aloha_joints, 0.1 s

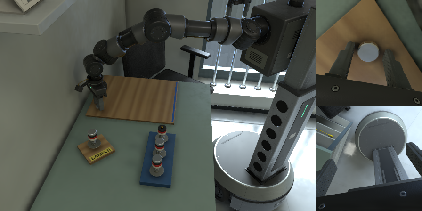R joints 140 -5 -93 112 -60 42 -142, 312 56 1075, 0 0 -100, 0 -100 0, 110. L joints -57 115 -19 51 -18 51 11, 323 844 806, 0 0 -100, 100 2 0, 45. Torso joints 637. Base. Camera -642 1152 1616, 64 -42 -64, -53 -85 2
[-0.992, 2.006, -0.340, 0.897, -0.311, 0.888, 0.191, 0.41, 2.441, -0.085, -1.616, 1.958, -1.043, 0.733, -2.485, 1.00, 0.637, 0.000, 0.000, 0.000]

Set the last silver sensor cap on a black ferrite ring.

[-1.006, 2.002, -0.330, 0.892, -0.304, 0.885, 0.194, 0.41, 2.441, -0.085, -1.616, 1.958, -1.043, 0.733, -2.485, 1.00, 0.637, 0.000, 0.000, 0.000]
